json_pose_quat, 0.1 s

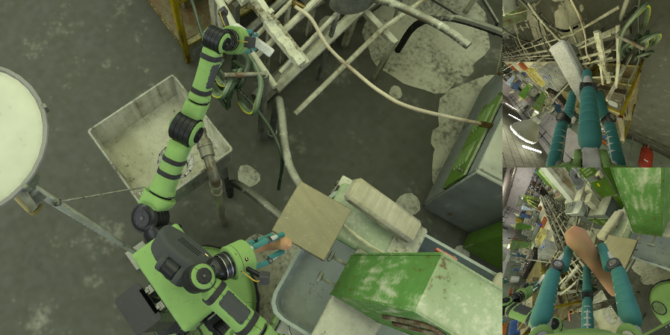R 296 -108 1549, 89 -15 -43, -28 -92 -28, 44. L 649 458 1390, 61 10 -79, -78 -14 -61, 38. Camera 126 -215 2808, 18 23 -96, 80 -61 1
{"right": {"position": [0.296, -0.108, 1.549], "rotation": [0.040, -0.821, 0.199, -0.533], "gripper": 0.044}, "left": {"position": [0.649, 0.458, 1.390], "rotation": [0.247, -0.723, 0.609, -0.212], "gripper": 0.038}}

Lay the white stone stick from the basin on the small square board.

{"right": {"position": [0.296, -0.109, 1.549], "rotation": [0.041, -0.821, 0.199, -0.534], "gripper": 0.035}, "left": {"position": [0.654, 0.433, 1.390], "rotation": [0.237, -0.702, 0.638, -0.209], "gripper": 0.028}}
